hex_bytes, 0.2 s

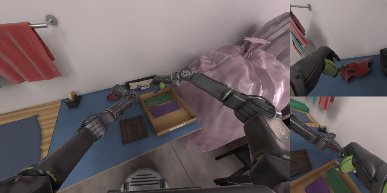R 53 429 467, -37 93 -2, -80 -31 52, 12, tips 15 27 124, 15 66 126, 6 44 74, -10 40 66, -21 39 59. L -228 537 570, -48 76 45, 67 64 -37, 12, tips 15 -28 124, 15 -66 125, 6 -44 74, -10 -40 66, -21 -39 60. Base. Head -3 46. Camera 1424, 0 72 69, 100 0 0

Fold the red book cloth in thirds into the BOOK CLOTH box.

8008037FC800800800DF48008008008008008008008008008008008008008008007FD830837800800800E09800800800800800800800800800800800800800800800800800800800800
